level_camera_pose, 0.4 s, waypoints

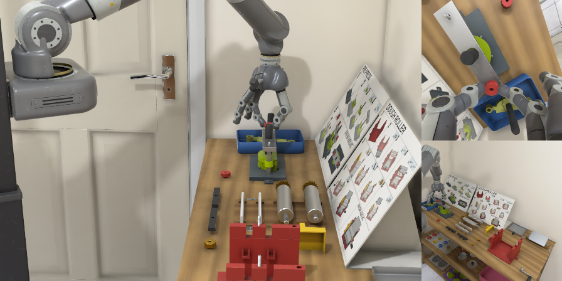R 172 623 2012, 0 100 1, -80 0 59, 21, tips 0 -24 175, 30 95 176, 0 21 177, -30 94 176. Base. Camera 1551, 0 32 95, 100 0 0
R543656753500600501420500559021t500500500i500500500m500500500r500500500 B500500500

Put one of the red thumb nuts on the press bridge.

R543656753500600500491500600007t500509497m500485495
